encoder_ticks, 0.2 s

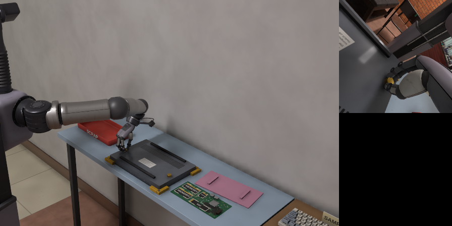R joints 96 49 60 74 124 97 35, 438 -269 42, 0 -1 -100, -95 30 0, 9, tips 12 28 104, 20 48 106, 5 50 105, -8 36 47. Torso joints 747. Base. Camera -874 -1254 991, 78 45 -43, 51 -86 3
3144,2608,2727,2889,3456,3154,2451,9,12,28,104,20,48,106,5,50,105,-8,36,47,747,0,0,2048

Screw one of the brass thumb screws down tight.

3147,2716,2738,2930,3563,3002,2741,0,15,43,99,18,39,102,5,42,102,-8,35,47,747,0,0,2048
